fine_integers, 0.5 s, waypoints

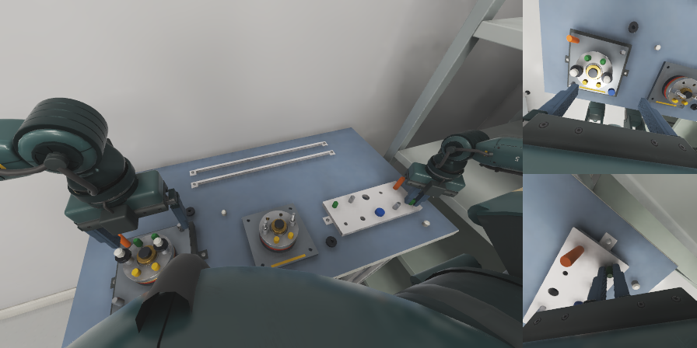R 295 -556 29, 0 0 -100, -65 -76 0, 13. L 329 109 190, 0 -1 -100, -1 -100 1, 107. Base. Camera 104 -25 530, 64 -21 -74, -32 -95 0
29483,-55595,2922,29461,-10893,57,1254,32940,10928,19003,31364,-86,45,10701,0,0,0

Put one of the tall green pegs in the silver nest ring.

29619,-54552,7498,29560,-10618,38,38,32941,10929,19002,31363,-86,45,10701,-6,-8,0
